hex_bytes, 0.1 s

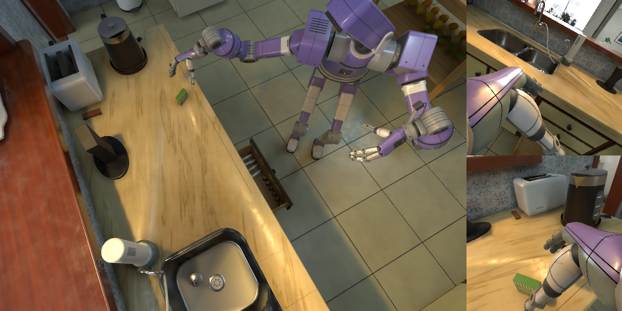R -250 964 777, -24 81 -54, -92 0 40, 92, tips 15 -7 124, 21 100 126, 4 101 125, -12 101 122. L 410 856 414, -72 56 41, 44 -7 89, 96, tips 15 12 123, 21 -106 124, 4 -106 125, -13 -107 122. Camera 1794, -2 92 39, 100 3 0

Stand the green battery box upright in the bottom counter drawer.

7F47F98AA7D47FE83F3E980182E8027FF7CF8028007D18008007D0800800800800800800800000800800800800800800800800800800800800
